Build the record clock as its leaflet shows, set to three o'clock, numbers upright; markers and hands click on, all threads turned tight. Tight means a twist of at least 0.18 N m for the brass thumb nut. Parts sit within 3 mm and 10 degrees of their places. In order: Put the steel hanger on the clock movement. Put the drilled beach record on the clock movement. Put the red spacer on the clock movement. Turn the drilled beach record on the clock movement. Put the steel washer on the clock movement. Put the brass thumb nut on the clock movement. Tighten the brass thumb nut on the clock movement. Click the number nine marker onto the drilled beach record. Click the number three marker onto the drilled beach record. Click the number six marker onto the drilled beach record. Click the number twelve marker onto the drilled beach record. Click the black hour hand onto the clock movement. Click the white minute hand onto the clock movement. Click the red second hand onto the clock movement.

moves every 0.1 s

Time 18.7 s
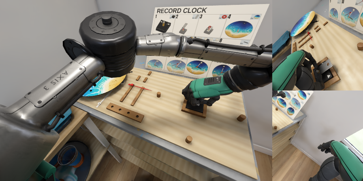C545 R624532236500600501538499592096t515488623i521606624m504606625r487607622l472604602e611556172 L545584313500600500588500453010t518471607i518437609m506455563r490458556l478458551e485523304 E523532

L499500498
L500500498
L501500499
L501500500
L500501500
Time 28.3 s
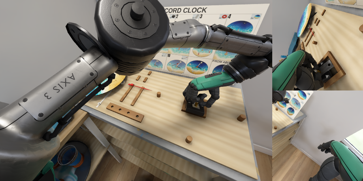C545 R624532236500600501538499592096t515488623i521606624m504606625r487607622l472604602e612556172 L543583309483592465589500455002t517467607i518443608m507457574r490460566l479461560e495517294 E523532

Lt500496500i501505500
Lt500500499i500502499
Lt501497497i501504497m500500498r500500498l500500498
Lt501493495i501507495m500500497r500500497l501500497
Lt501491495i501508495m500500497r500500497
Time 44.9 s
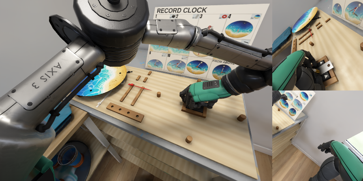C545 R623532237500600500535499594096t515488623i521606624m504606625r487607622l472604602e612556172 L545588313500600500592500460018t517476606i517430607m506457574r490460566l479461560e489514298 E523532

R492503511500493501500e503503509
R491503513500491501500e503502510
R489504515500489500500e503502511
R487504516500487500500e503503512
R484504518500486501500e504502514
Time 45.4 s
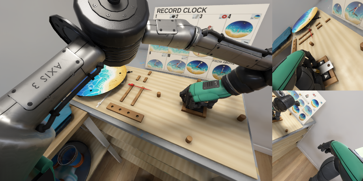C545 R617535245500600500517500599096t515488623i521606624m504606625r487607622l472604602e613557178 L545588313500600500592500460018t517476606i517430608m506457574r490460566l479461560e489514298 E523532

R482504520500485501500e504501515
R480504520500484500500e504501517
R477503520500483499500e504500519
R475503520500481499500e505499520
R473502520499480499500e505497520
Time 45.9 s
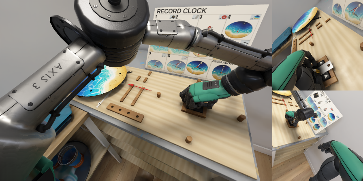C545 R605537256501600499485502599096t515488623i521606624m504606625r487607622l472604602e616557187 L545588313500600500592500460018t517476606i517430608m506457574r490460566l479461560e489514298 E523532

R472502520499480498500e505495521
R470501518499480498500e504493521
R469501516499480498500e504493521
R469501514499479497500e504491521 Li499498501
R469502513498479496500e504489519
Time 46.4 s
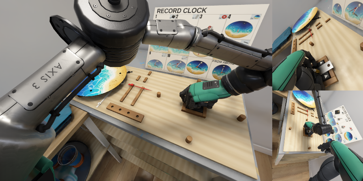C545 R591538264506600497452506588096t515488623i521606624m504606625r487607622l472604602e619552198 L545588313500600500592500460018t517476606i517430607m506457574r490460566l479461560e489514298 E523532

R470502511498480496500e503487519
R471502508498481496500e502486517
R472503506497482496500e502484515
R474504504496483496500e502482513
R477504503496485496500e501482512
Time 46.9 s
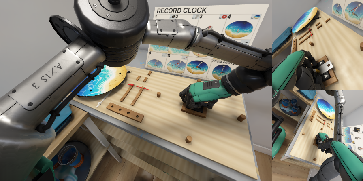C545 R574540269518598494423518561096t515488623i521606624m504606625r487607622l472604602e620543208 L545588313500600500592500460018t517476606i517430607m506457574r490460566l479461560e489514298 E523532

R479502503497487497500e500481511 Li499499502
R480501504497489497500e500479510
R482502503497491497500e499479509
R485501502497492497500e499480506
R488501501497493497500e498481506
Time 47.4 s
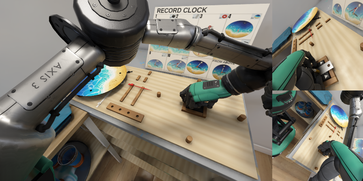C545 R564541270527596492414527543096t515488623i521606624m504606625r487607622l472604602e620532214 L545588313500600500592500460018t517476606i517430608m506457574r490460566l479461560e489514298 E523532

R490502501497495497500e498481504
R492503501497496497500e498483503
R494502500497497497500e498483501
R496502500497498497500e499485499
R497502500498498498500e498486499
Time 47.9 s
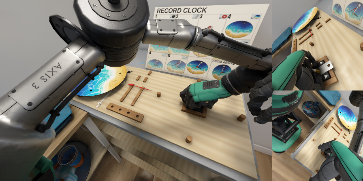C545 R561542270533594488413535535096t515488623i521606624m504606625r487607622l472604602e619523216 L545587313500600500592500460018t517476606i517430608m506457574r490460566l479461560e489514298 E523532

R498501500499498498500
R499501499499499498500e499492500
R499501499e499493499 Li499498501
R499500500499500500500e499496500
Re499498501
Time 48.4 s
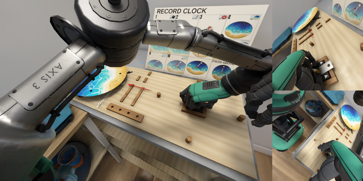C545 R560543270536592487413538532096t515488623i521606624m504606625r487607622l472604602e618519216 L545588313500600500592500460018t517476606i517430608m506457574r490460566l479461560e490514298 E523532

hold
hold
Rt500501501i500499501m500498500r500498500l500499501 L500490500e496502504
Rt500507501i500493501m500493500r500493500l500495503 L499479500e493503507
Rt500511501i500488501m500488500r500488500l500492504 L498470501i500501499e490500507
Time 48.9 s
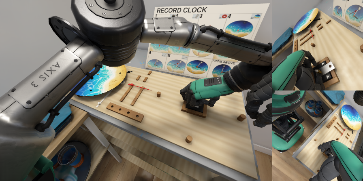C545 R560543270536592486413538532096t515491624i521602625m504603625r488604622l472603603e618519215 L545583313500600500592500460018t517476606i516428609m506457574r490460566l479461560e488514299 E523532

Rt500515501i500486501m500488500r500488500l501492504 L495466502500502500500e488497507
Rt500513500i500488500m500488500r500488500l501492504 L482471508500510501500e475485510
Rt500512500i500489500m500488500r500488500l500492503 L467476515500517500500e461463507
Rt500513500i500490500m500488500r500488500l500491502 L457482520500522500500e451460506
R497499501500498499500t500513500i500489500m500488500r500488500l500488501 L453485521500524501500e442470507
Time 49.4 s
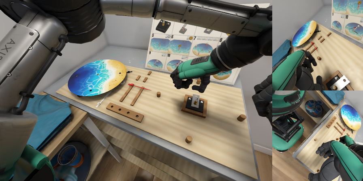C545 R560543270536592487413538532060t515509624i521584626m504585625r488585622l472590609e618519215 L535570317501600500583500444018t517476606i517430608m506457574r490460566l479461560e471502304 E523532

R488502505499492497500t500511500i500488500m500488500r500488500l500488500 L452488521500525501500e439477504
R478504511499485496500t500509500i500487500m500488500r500488500l500489500 L453488522500525500500
R467506516499477494500t500509500i500494500m500489500r500489500l500489500e483489542 L452488523500524501500
R459507519499471493500t500508500i500494500m500495500r500495500l500494500e474486550 L452488523500524501500
R453508521500468492500t500503500m500496500r500497500l500496500e466488554 L452488521500525500500
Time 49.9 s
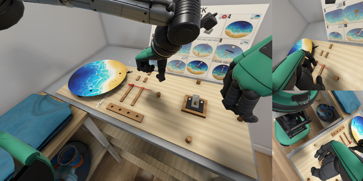C545 R549545276545589496411545507026t515526625i521568626m504567625r488567622l472571610e610515234 L509563329500600500548500412018t517476606i517430608m506457574r490460566l479461560e434496304 E523532

R452509522501466492500t500501499i500497499l500497500e462491551 L452488521500525500500
R452509521503466492500t501508498i500494498m500496499 L452488521500525501500
R453509521504466492500t500501500i500499500m500499500 L452488521501524501500e434540479
R454509521505465493500i500501501m500501500 L452488522501524500500e441543474
R454508522506465494500e457490525 L452489522500525500500
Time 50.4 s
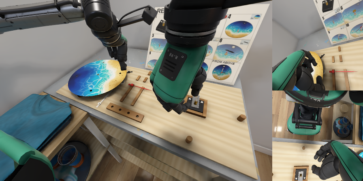C545 R524550289551580531432559457017t515531624i521563625m504563625r488565622l472567609e587511258 L483557341500600500503500400018t517476606i517430608m506457574r490460566l479461560e397512294 E523532

R454508521507465494500i500501500m500501500e459486517 L452488521500525500500e460539469
R455509521507465495500e461492515 L452488521501525501500e471537473
R457509522508466497500e467500513 L452489522501525501500
R458508523508466498500e471502510 L453488522500525501500
R457508523509465498500e472494505 L453488521500525501500
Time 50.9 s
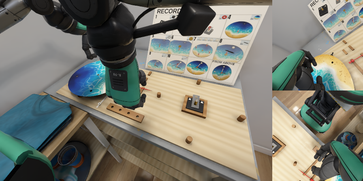C545 R496555304521569569481573434020t515529624i521564625m504565625r488565622l472567609e566508267 L455551354500600500452500412018t517476606i517430608m506457574r490460566l479461560e383528280 E523532

R457510523509465499500e476497504 L452489521500525500500
R459510525509466501500e483505505 L452487522501525500500
R461514526508467502500e486513508 L454488522501524501500
R467519524507472503500e489516507 L459490519501522501500
R473524521506479503500e493524508 L464492516500520501500
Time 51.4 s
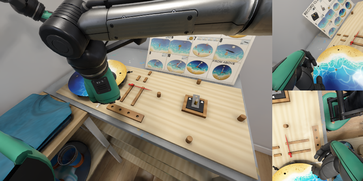C545 R471562318474557578519582446020t515529624i521564625m504565625r488565622l472567609e555511270 L429544366500600500418500442018t517476606i517430608m506457574r490460566l479461560e384527281 E523532

R481525516504486502500e495524507 L469492514500517501500
R487524512502491502500 L474493512500514501500
R493525510501495501500 L485496507500508500500
R495525509501498501500e498524504
R497524507e498526504
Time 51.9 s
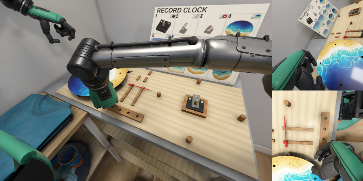C545 R463576324460553575526585453020t515529624i521564625m504565625r488565622l472567609e551523273 L418542371501600500408501460018t517476606i517430608m506457574r490460566l479461560e388521287 E523532

R498520505e499522502 L500500500501500501500
R499512502e499513501 L500500500
hold
hold
Rm500504501
R500501501
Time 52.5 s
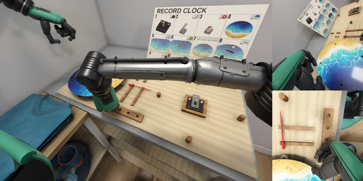C545 R463581326460553575525585453018t515529624i521564625m504561624r488565622l472567609e550529274 L418542371500600501408500460018t517476606i517430608m506457574r490460566l479461560e388521287 E523532

R497502505m500505502
R495503509m499506502
R494504511
R494504512m499507502
R493504513m500507502
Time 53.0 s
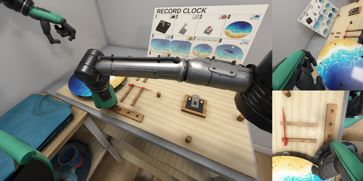C545 R460582330460554574526584453019t515529624i521564625m504562625r488565622l472567609e546530274 L418542371500600501408500460018t517476606i517430608m506457574r490460566l479461560e388522287 E523532

R493504514m500507502
R493504514m500507502
R494504513
R497503509
Rm500502500
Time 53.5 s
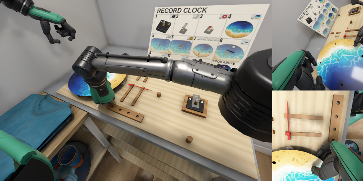C545 R457582335460554574526584452021t515529624i521564625m504567626r488565622l472567609e541531273 L418542371500600500408500460018t517476606i517430608m506457574r490460566l479461560e388521287 E523532

hold
Rm501501499
Rt500503500i500497500m501497499r500497500l500496500
Rt500505500i500495500m500494499r500495500l500494500
Ri500495500m500495500r500494500l500494500
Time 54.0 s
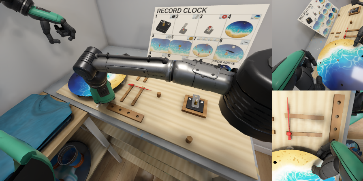C545 R458582336460553575525585453016t515532624i521562625m504564625r488562622l472564610e541531274 L418542371500600500408500460018t517476606i517430608m506457574r490460566l479461560e388521287 E523532

Rt500504500i500495500m500495500r500494500l500494500
Rt500504500i500495500m500495500r500494500l500494500
Rt500504500i500495500m500495500r500494500l500497500
Rt500504500i500494500m500495500r500494500l501501499
Rt499500500i500495500m500495500r500499499
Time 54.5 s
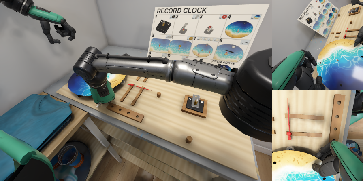C545 R458582336460553575525585454005t515536625i521555626m504556625r487554623l472558609e541531274 L418542371500600501408500460018t517476606i517430608m506457574r490460566l479461560e388521287 E523532

Ri500499500m500495500
Rt501509498i499494498m500499499r500498499
Rt503523492i499488495m500497498r500498499
Rt504534485i498482492m500494496r501496498
Rt505536482i498480491m501493496r501494498
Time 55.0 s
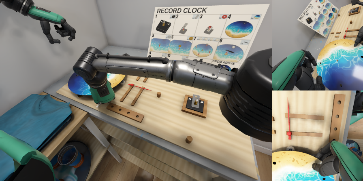C545 R457582336460553575525585454000t516537625i524552626m504552624r487554621l473559609e541531274 L418542371500600500408500460018t517476606i517430608m506457574r490460566l479461560e388521287 E523532

Rt504535482m501493496r501495498
hold
Rt503535482i495481491r501494498
hold
R500500499500500500500
R501499498504500502500e508505501
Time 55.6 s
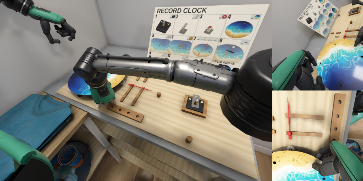C545 R457582336460552576525586454000t516538624i523552626m505552624r488553622l473559609e542531274 L418542371500600500408500460018t517476606i517430608m506457574r490460566l479461560e388521287 E523532

R503498497509500505500e519510501
R504497496512500507500r501493497
R504497494513500507500e522510500
R503497493513500507500e520517499
R503495494513500507500e519521498
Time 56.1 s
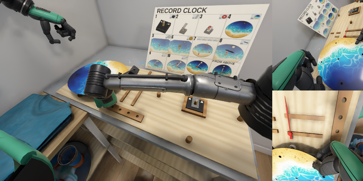C545 R459580333455529585514596475000t516540624i522551625m505552624r488551621l473559609e553538274 L418542371500600500408500460018t517476606i517430608m506457574r490460566l479461560e388521287 E523532

R504494494514500507500e518522496
R505494492514500508500e518524495
R505493491514500508500e517524494
R505492491514500507500e515521494
R505490490514500507500e513521492
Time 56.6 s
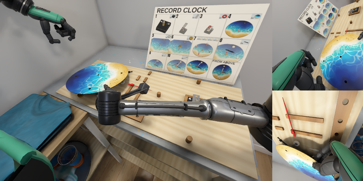C545 R461576330453502588501600498000t516540624i522551625m505551623r488549621l473559609e562550271 L418542371500600500408500460018t517476606i517430608m506457574r490460566l479461560e388521287 E523532

R505488490514500507500e512524491
R505486490512500507500i497481491m500496498r500497499e511518492
R505484491510500506500
R504482493508500504500
R504482494506501503500
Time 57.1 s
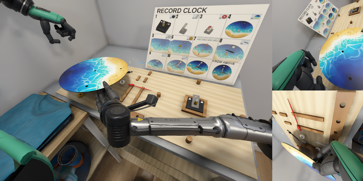C545 R463567324454478586489597520000t516539624i521551625m504551623r488548620l473559609e567556268 L418542371500600500408500460018t517476606i517430608m506457574r490460566l479461560e388521287 E523532

R503482495504501502500
R502484495503500502500
R501490497
hold
R500499500501500500500
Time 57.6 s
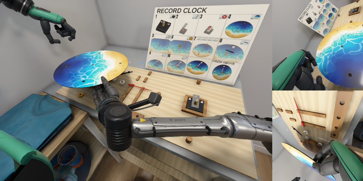C545 R464560322455473585487596524000t516539624i521551626m504551623r488548620l473559609e569555268 L418542371500600500408500460018t517476606i517430608m506457574r490460566l479461560e388521287 E523532

hold
Rt503534482m500497499
R500499499501500501500e501485504
Re501469507
R499498500e500462507
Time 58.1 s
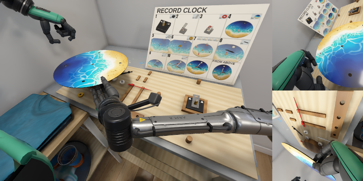C545 R464560322455473585487596524000t516539624i521551626m504551623r488548620l473559609e569548269 L418542371500600500408500460018t517476606i517430608m506457574r490460566l479461560e388521287 E523532

Re498462506
R500498500501500500500e496462504
R500498500e494462502
Re492462501
R503499499501499501500e497468498
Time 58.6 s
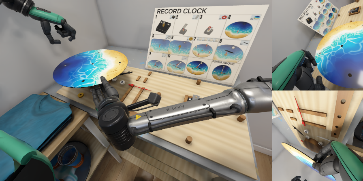C545 R464561322455472585488596525000t516539624i521551626m504551623r488548620l473559609e566528271 L418542371500600501408500460018t517476606i517430608m506457574r490460566l479461560e388522287 E523532

R510499498501498500500
R520497497501498500500
R529499495500496499500
R537498495501495499500
R544498494501495499500
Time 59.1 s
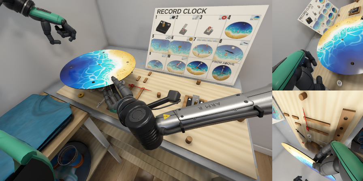C545 R477561320449473582487596524000t516539624i521551626m504551623r488548620l473559609e579521266 L418542371500600500408500460018t517476606i517430608m506457574r490460566l479461560e388522287 E523532

R548497492501494498500
R550497492501493498500t502534482m500498500r501497499
R551498492501493498500
R551498493502493498500
R551497493502494498500
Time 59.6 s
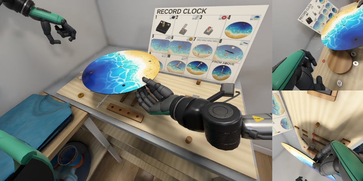C545 R503560316439475575488597523000t515539624i521551626m504551624r488549621l473559609e605518243 L418542371500600500408500460018t517476606i517430608m506457574r490460566l479461560e388522287 E523532

R552498492501494499500
R552499490501494499500
R551499489501494499500
R547498489501494499500
R540498490501495499500
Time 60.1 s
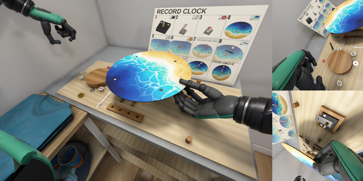C545 R530559310430476567487597522000t515539624i521551626m504551624r488549621l473559609e617515213 L418542371500600500408500460018t517476606i517430608m506457574r490460566l479461560e388522287 E523532

R535498490501496500500
R533497491501496501500e505511466
R532498491501497500500e506521465
R532501490500497500500e505526466
R533500489500497500500e503530466
